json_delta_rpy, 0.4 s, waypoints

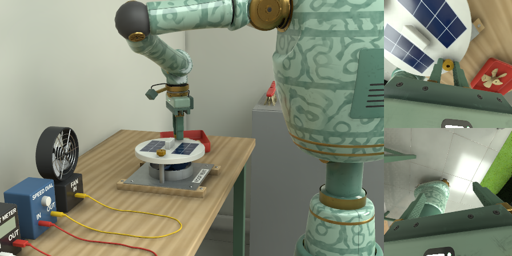R 373 -294 -9, 0 0 -100, 0 -100 0, 110. L 264 404 118, 0 -1 -100, 100 2 0, 25. Base. Camera -1179 735 545, 93 -24 -27, -25 -97 -1

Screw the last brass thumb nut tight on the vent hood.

{"right": {"position": {"x": -0.2, "y": 0.1, "z": 0.2}}, "left": {"position": {"x": 0.0, "y": 0.2, "z": -0.5}, "rotation": {"roll": 0.2, "pitch": -0.6, "yaw": -54.7}, "grip": 0.00}, "base": {"forward": -0.1, "left": 0.2, "turn_left": 0.0}}
